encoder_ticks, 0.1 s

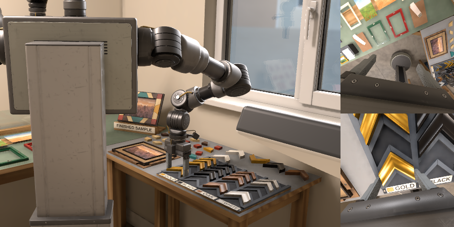R joints 59 52 -99 112 -65 -28 17, 362 -335 19, -1 0 -100, -80 -60 0, 87. L joints 134 15 -133 76 -74 48 142, 587 236 498, 0 0 -100, 0 -100 0, 110. Torso joints 855. Base. Camera -1146 -184 619, 97 -8 -23, -8 -100 2
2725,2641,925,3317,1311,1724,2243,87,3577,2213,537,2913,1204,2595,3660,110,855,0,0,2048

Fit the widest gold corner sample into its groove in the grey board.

2724,2640,925,3318,1310,1723,2246,102,3577,2213,537,2913,1204,2595,3660,110,855,0,0,2048
